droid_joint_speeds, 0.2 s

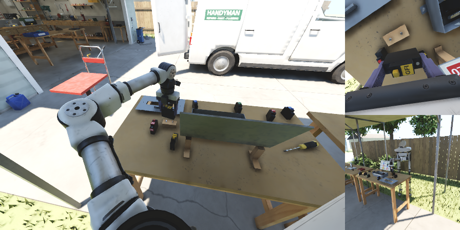R joints -25 104 89 87 76 92 -19, 768 -190 158, 0 0 -100, -69 -72 0, 75. Torso joints 642. Base. Head -20 41. Camera 250 -29 593, 71 -26 -65, -34 -94 0

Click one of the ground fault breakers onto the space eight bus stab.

[0.39, 0.08, 0.12, -0.15, -0.06, -0.08, -2.17, 0.41, -0.002, 0.000, 0.000, 0.00, 0.00, 0.00]
